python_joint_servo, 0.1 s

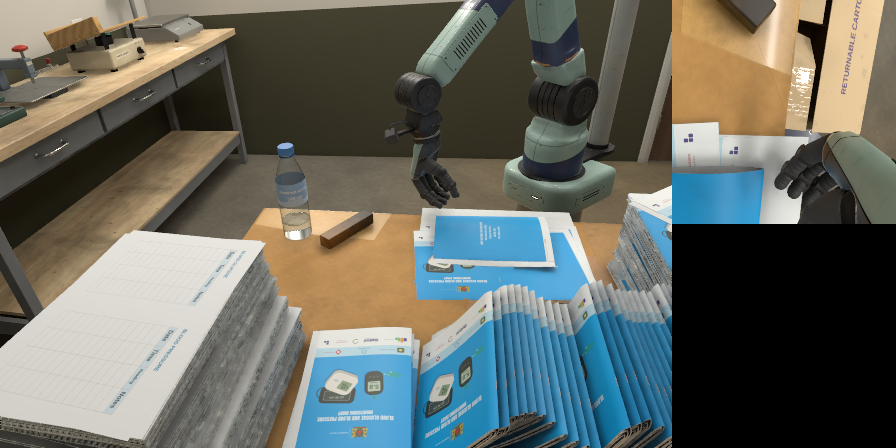R joints 3 22 -1 109 7 59 69, 414 26 56, -26 67 -70, 6 -71 -70, 39, tips 15 20 124, 21 74 125, 4 74 125, -12 75 122, -27 77 109. Camera 1079 721 592, -41 -74 -53, -85 53 -8
arm.servo_j([0.057, 0.381, -0.026, 1.909, 0.115, 1.032, 1.204])
arm.gripper.move(0.039)
arm.move_thumb(0.015, 0.020, 0.124)
arm.move_index(0.021, 0.074, 0.125)
arm.move_middle(0.004, 0.074, 0.125)
arm.move_ring(-0.012, 0.075, 0.122)
arm.move_little(-0.027, 0.077, 0.109)

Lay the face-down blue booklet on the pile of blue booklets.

arm.servo_j([0.057, 0.420, -0.024, 1.929, 0.120, 0.973, 1.196])
arm.move_thumb(0.015, 0.019, 0.124)
